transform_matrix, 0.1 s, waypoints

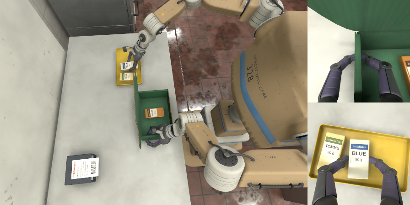R 602 -328 24, 46 6 -88, 12 -99 0, 47, tips 0 -32 146, 0 32 146. L 523 112 23, 68 3 -73, 3 -100 -1, 4, tips 0 11 144, 0 -9 146. Base. Camera 510 262 867, -3 -38 -93, -100 7 1
right matrix: 0.878 0.121 0.464 0.602 0.105 -0.993 0.059 -0.328 0.468 -0.003 -0.884 0.024; gripper: 0.047; thumb: 0.000 -0.032 0.146; index: 0.000 0.032 0.146
left matrix: 0.734 0.027 0.679 0.523 0.013 -1.000 0.026 0.112 0.679 -0.010 -0.734 0.023; gripper: 0.004; thumb: 0.000 0.011 0.144; index: 0.000 -0.009 0.146
base: 0.000 0.000 0.000

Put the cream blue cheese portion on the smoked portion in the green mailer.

right matrix: 0.878 0.112 0.466 0.598 0.098 -0.994 0.054 -0.326 0.469 -0.002 -0.883 0.077; gripper: 0.033; thumb: 0.000 -0.021 0.144; index: 0.000 0.016 0.143
left matrix: 0.733 0.027 0.680 0.523 0.014 -1.000 0.025 0.112 0.680 -0.009 -0.733 0.023; gripper: 0.001; thumb: 0.000 0.000 0.139; index: 0.000 0.007 0.138
